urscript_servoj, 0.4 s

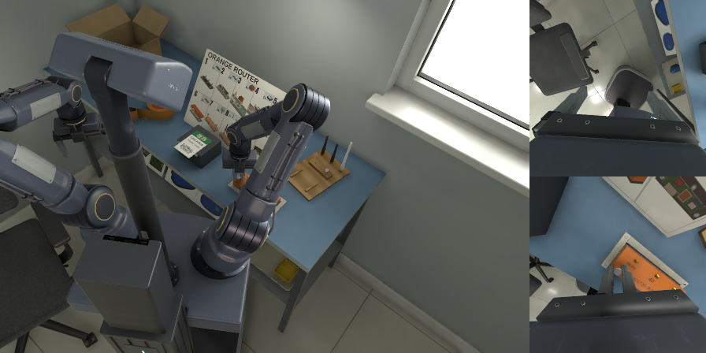R joints 5 35 18 121 -50 41 -136, 380 -149 50, 0 0 -100, 16 -99 0, 13. L joints -8 -11 -14 125 -25 66 29, 279 299 213, 0 0 -100, 41 -91 0, 110. Torso joints 486. Base. Camera -443 -239 1119, 62 0 -79, 11 -99 8
servoj([0.0899, 0.6180, 0.3132, 2.1064, -0.8742, 0.7089, -2.3779]) # right
rq_move(224) # right
servoj([-0.1390, -0.1971, -0.2370, 2.1891, -0.4365, 1.1458, 0.5056]) # left
rq_move(0) # left
set_torso([0.486])
set_base([0.000, 0.000, 0.0000])

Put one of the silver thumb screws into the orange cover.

servoj([0.0901, 0.6279, 0.3090, 2.1017, -0.8801, 0.7049, -2.3762]) # right
rq_move(255) # right
servoj([-0.1389, -0.1949, -0.2374, 2.1883, -0.4362, 1.1449, 0.5055]) # left
set_base([0.000, 0.000, -0.0003])
